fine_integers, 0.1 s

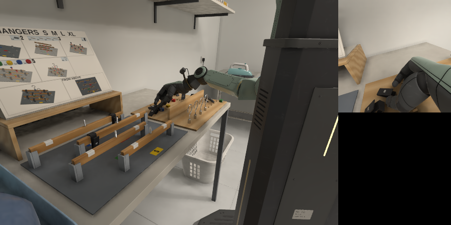R 373 415 49, -36 61 -70, 86 50 0, 15, tips 19 32 149, 20 80 150, 8 52 89, -13 49 80. Base. Camera -544 335 346, 93 3 -36, 3 -100 2
37273,41516,4859,-12011,-20898,-4968,1533,1937,3176,14896,2048,8019,15021,825,5218,8940,-1322,4853,7972,0,0,0

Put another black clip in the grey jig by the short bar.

36887,42020,3648,-12001,-20913,-4976,1529,1949,3164,14899,2058,8050,15036,822,5215,8947,-1320,4853,7982,1,-1,-2
